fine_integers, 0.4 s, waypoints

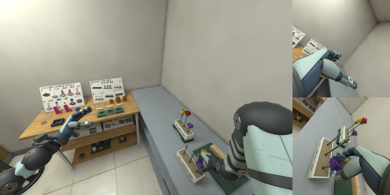R 443 -279 152, -1 1 -100, 100 -6 -1, 43, tips 13 10 104, 20 66 105, 5 65 105, -8 35 49. L 456 305 460, 56 -82 9, -81 -57 -14, 81, tips 13 10 103, 18 -89 104, 3 -89 105, -11 -90 102. Base. Camera 143 10 769, 84 8 -53, 10 -100 0
44272,-27861,15177,-22750,-21476,17,4323,1280,981,10441,1952,6625,10533,516,6503,10534,-819,3492,4853,45578,30458,45981,15194,-9431,17935,8060,1260,1026,10332,1775,-8897,10428,335,-8946,10526,-1057,-9014,10208,0,0,0

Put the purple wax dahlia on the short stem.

44233,-27877,14955,-22753,-21468,22,2864,1296,1786,10366,1905,6202,10492,518,6220,10537,-817,3496,4846,45587,30470,45965,15190,-9443,17942,8060,1259,1026,10333,1776,-8897,10428,335,-8946,10526,-1057,-9014,10208,-3,3,1
